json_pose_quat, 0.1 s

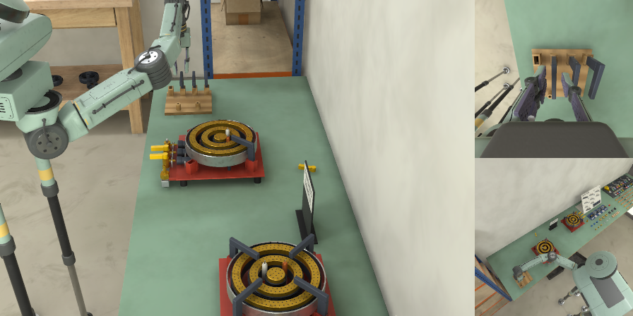R 441 607 128, -1 5 -100, 97 24 0, 28. Base. Camera 1027 -1223 1005, -17 81 -56, 98 19 -1
{"arm": {"position": [0.441, 0.607, 0.128], "rotation": [0.021, -0.616, -0.787, -0.018], "gripper": 0.028}, "base": [0.000, 0.000, 0.000]}

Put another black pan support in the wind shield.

{"arm": {"position": [0.442, 0.608, 0.115]}}
